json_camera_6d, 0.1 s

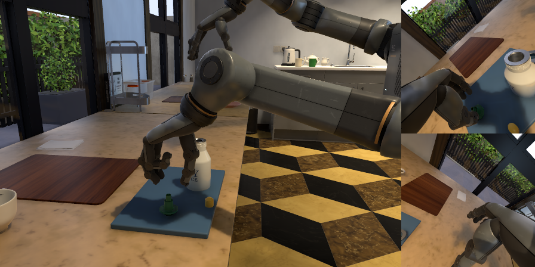R 30 -223 869, 0 97 26, -94 -9 32, 96, tips 17 -13 122, 29 106 124, 6 107 125, -18 107 121. L -56 81 580, -1 96 26, 94 10 -33, 38, tips 17 -19 123, 26 -74 125, 6 -74 125, -13 -40 66. Camera 313, 0 -97 -26
{"right": {"position": [0.030, -0.223, 0.869], "rotation": [-0.335, 0.241, -0.911, -0.942, -0.088, 0.324], "gripper": 0.096, "thumb": [0.017, -0.013, 0.122], "index": [0.029, 0.106, 0.124], "middle": [0.006, 0.107, 0.125], "ring": [-0.018, 0.107, 0.121]}, "left": {"position": [-0.056, 0.081, 0.580], "rotation": [0.343, -0.245, 0.907, 0.939, 0.096, -0.329], "gripper": 0.038, "thumb": [0.017, -0.019, 0.123], "index": [0.026, -0.074, 0.125], "middle": [0.006, -0.074, 0.125], "ring": [-0.013, -0.040, 0.066]}}

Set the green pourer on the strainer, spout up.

{"right": {"position": [0.031, -0.223, 0.870], "rotation": [-0.336, 0.241, -0.911, -0.942, -0.088, 0.324], "gripper": 0.096, "thumb": [0.017, -0.013, 0.122], "index": [0.029, 0.106, 0.124], "middle": [0.006, 0.107, 0.125], "ring": [-0.018, 0.107, 0.121]}, "left": {"position": [-0.059, 0.094, 0.575], "rotation": [0.341, -0.241, 0.909, 0.940, 0.096, -0.327], "gripper": 0.038, "thumb": [0.017, -0.020, 0.123], "index": [0.026, -0.073, 0.125], "middle": [0.006, -0.074, 0.125], "ring": [-0.013, -0.040, 0.066]}}
